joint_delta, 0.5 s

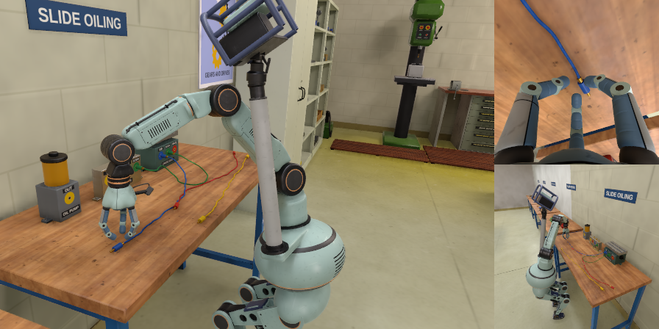R joints -65 30 82 -10 62 -62, 235 511 41, -1 3 -100, -65 75 3, 27, tips 0 -21 147, 19 11 147, -19 11 147. Torso joints 142. Base. Camera -528 1111 575, 48 -82 -32, -85 -52 5

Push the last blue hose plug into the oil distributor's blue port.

R509519516497465487499t500500500i500500500m500500500 B500500500
